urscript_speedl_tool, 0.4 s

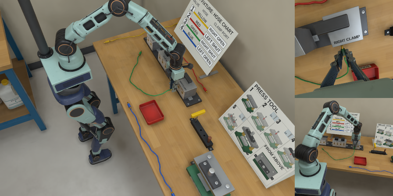R 156 1250 964, 0 100 -1, 41 -1 -91, 13. Camera 1319, 1 81 58, 100 -1 0

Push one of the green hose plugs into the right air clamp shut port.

speedl(in_tool([0.021, -0.001, 0.000, 0.00, 0.00, 0.00]), a=5)
rq_move(255)
